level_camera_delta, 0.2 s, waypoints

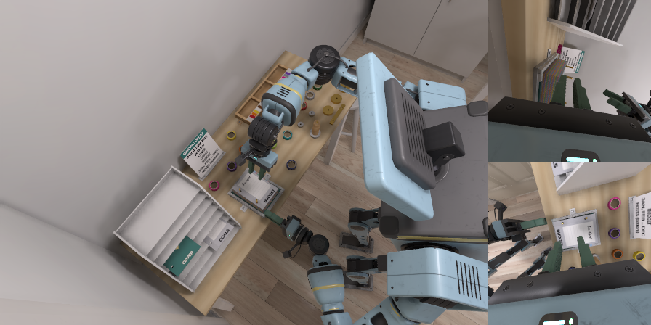R -44 1010 462, -15 97 -21, -81 0 58, 30. L -9 1153 358, -81 6 59, -6 -100 2, 14. Base. Camera 1224, -8 89 45, 100 9 0

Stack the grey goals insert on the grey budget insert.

R500500500 L462494461502500503500 B500500500
